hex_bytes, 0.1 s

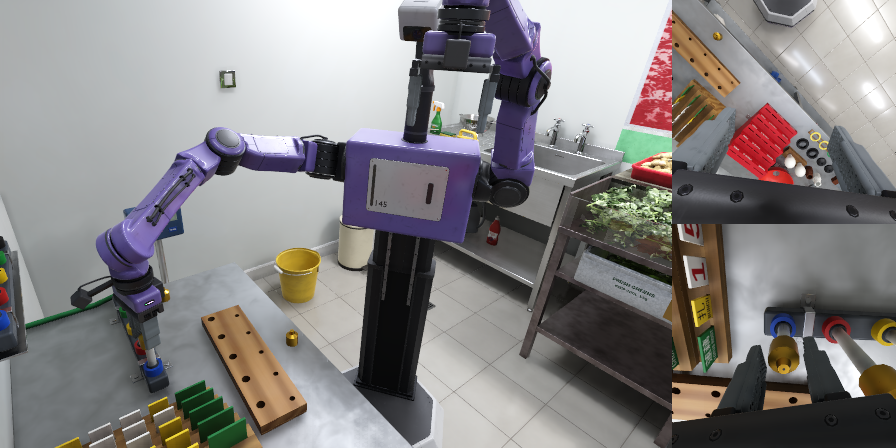R -358 572 615, 0 100 0, -78 0 63, 39. L 176 123 623, 0 100 0, 96 0 -28, 94. Base. Camera 704, 2 44 90, 100 -4 0

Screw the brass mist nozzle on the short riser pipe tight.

8028007F87FE7FC7F6C3A800800800800800800000800800800
